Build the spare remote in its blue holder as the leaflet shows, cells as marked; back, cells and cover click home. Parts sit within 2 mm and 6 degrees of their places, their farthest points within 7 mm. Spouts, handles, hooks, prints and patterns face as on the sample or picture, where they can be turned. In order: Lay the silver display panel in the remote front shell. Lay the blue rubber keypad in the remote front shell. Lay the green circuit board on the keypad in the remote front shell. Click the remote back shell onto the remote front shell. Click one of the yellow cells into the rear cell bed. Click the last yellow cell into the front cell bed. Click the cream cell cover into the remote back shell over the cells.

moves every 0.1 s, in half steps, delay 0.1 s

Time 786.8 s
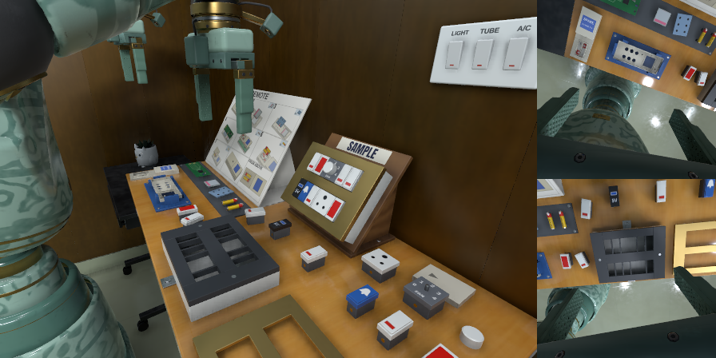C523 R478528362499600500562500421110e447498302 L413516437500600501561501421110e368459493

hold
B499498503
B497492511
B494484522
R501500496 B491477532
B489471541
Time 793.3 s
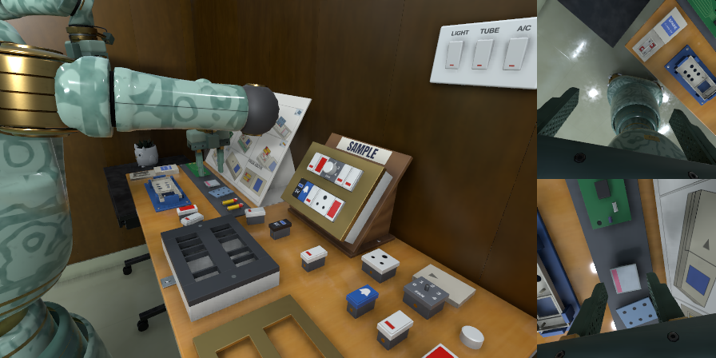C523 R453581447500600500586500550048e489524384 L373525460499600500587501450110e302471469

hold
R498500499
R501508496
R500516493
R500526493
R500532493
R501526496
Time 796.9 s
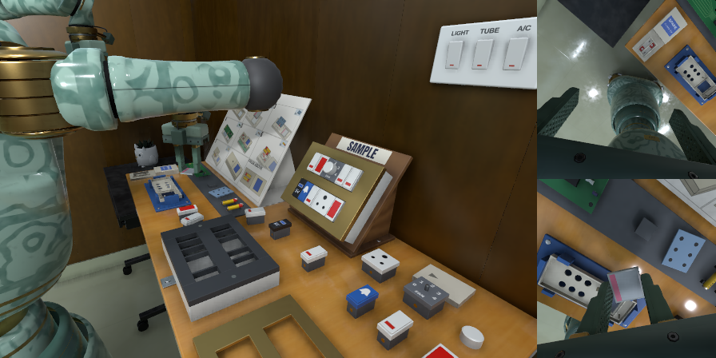C523 R441575435500600500596500473035e490513383 L374525460499600500587501450110e302471469

R476502482499538502500
R479502482499538502500
R478502483500536500500
R478504483500536500500
R476506482500536500500
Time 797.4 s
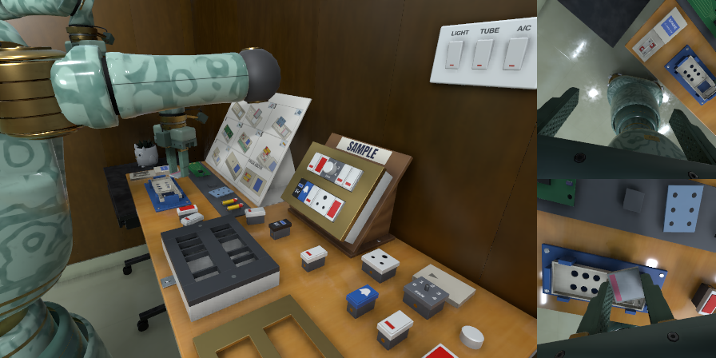C523 R435576431500600500583500444035e489510385 L374525460499600500587501450110e302471469

R479508482500536500500
R480510483502536501500
R482514484502532501500
R486518489499524502500e498514506
R490522493499518502500
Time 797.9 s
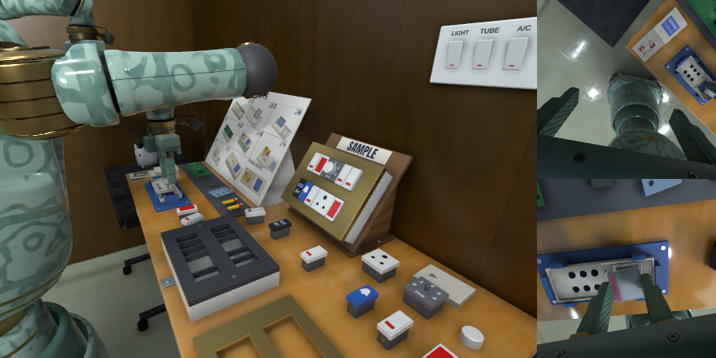C523 R429579426500600501558501418035e488508387 L373525460499600500587501450110e302471469

R495520496500510500500
R497516498
R498508499
hold
hold
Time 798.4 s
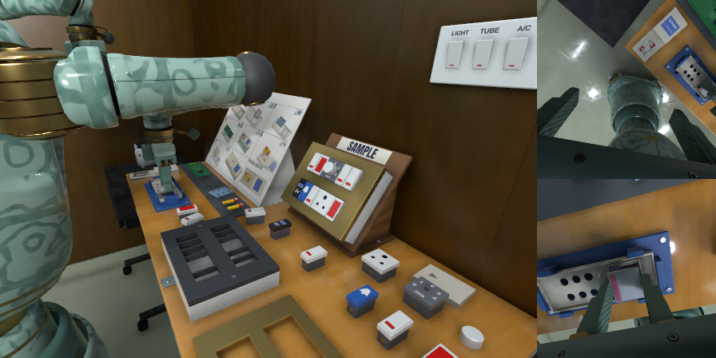C523 R428583425499600500551500414035e488512388 L373525460500600500587501450110e302471469

R501502498
R503504500
R503508500498502499500
R500512500
R500512500
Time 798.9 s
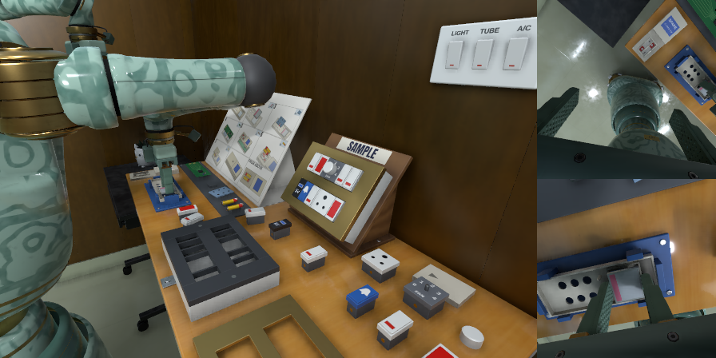C523 R428585425500600499550499413035e488512388 L374525460499600500587501450110e302471469

R500508500
hold
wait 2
R500498497
hold
hold
